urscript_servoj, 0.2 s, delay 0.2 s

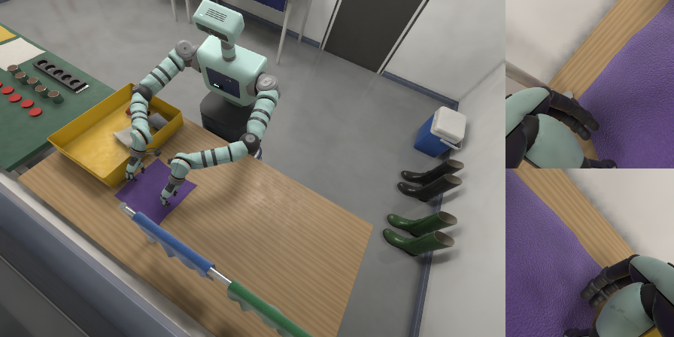R joints 77 32 -51 71 63 -89 82, 689 -108 847, 0 0 -100, 100 -10 0, 34, tips 12 17 104, 18 63 105, 4 63 105. L joints 87 34 -69 63 73 -70 68, 707 89 847, 0 0 -100, -100 10 0, 33, tips 13 -16 104, 18 -62 105, 3 -62 105. Torso joints 176. Base. Camera 954 526 1832, -50 -17 -85, -47 88 10
servoj([1.3492, 0.5616, -0.8974, 1.2311, 1.1075, -1.5523, 1.4237]) # right
rq_move(149) # right
set_thumb([0.012, 0.017, 0.104]) # right
set_index([0.018, 0.063, 0.105]) # right
set_middle([0.004, 0.063, 0.105]) # right
servoj([1.5222, 0.5988, -1.2004, 1.1041, 1.2791, -1.2140, 1.1917]) # left
rq_move(150) # left
set_thumb([0.013, -0.016, 0.104]) # left
set_index([0.018, -0.062, 0.105]) # left
set_middle([0.003, -0.062, 0.105]) # left
set_torso([0.176])
set_base([0.000, 0.000, 0.0000])

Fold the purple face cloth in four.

servoj([1.3336, 0.5539, -0.9060, 1.2192, 1.0852, -1.5246, 1.4172]) # right
rq_move(148) # right
set_index([0.018, 0.062, 0.105]) # right
set_middle([0.004, 0.062, 0.105]) # right
servoj([1.5145, 0.5899, -1.2285, 1.0880, 1.2676, -1.1765, 1.1904]) # left
set_thumb([0.013, -0.017, 0.104]) # left
set_torso([0.178])
